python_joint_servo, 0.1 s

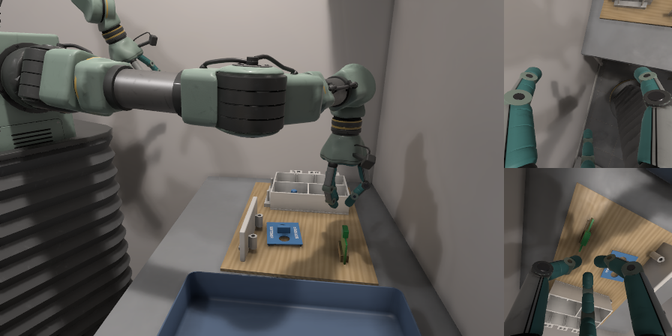R joints 71 82 -71 79 -127 108 34, 397 -622 132, 0 0 -100, -31 95 0, 23, tips 0 -20 147, 17 10 146, -17 9 147. L joints 158 4 -132 125 127 -39 171, 402 -2 338, 42 -12 -90, -36 -93 -5, 142, tips 0 82 147, 71 -41 147, -71 -41 147. Torso joints 369. Base. Camera -253 -833 433, 78 53 -33, 56 -83 -1
right.servo_j([1.239, 1.430, -1.245, 1.379, -2.218, 1.891, 0.587])
right.gripper.move(0.023)
right.move_thumb(0.000, -0.020, 0.147)
right.move_index(0.017, 0.010, 0.146)
right.move_middle(-0.017, 0.009, 0.147)
left.servo_j([2.764, 0.073, -2.298, 2.185, 2.225, -0.686, 2.985])
left.gripper.move(0.142)
left.move_thumb(0.000, 0.082, 0.147)
left.move_index(0.071, -0.041, 0.147)
left.move_middle(-0.071, -0.041, 0.147)
torso.move(0.369)
base.move(0.000, 0.000, 0.000)

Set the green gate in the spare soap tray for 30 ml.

right.servo_j([1.197, 1.462, -1.259, 1.350, -2.172, 1.819, 0.465])
right.move_index(0.016, 0.009, 0.146)
right.move_middle(-0.017, 0.010, 0.147)
base.move(0.000, 0.000, 0.001)
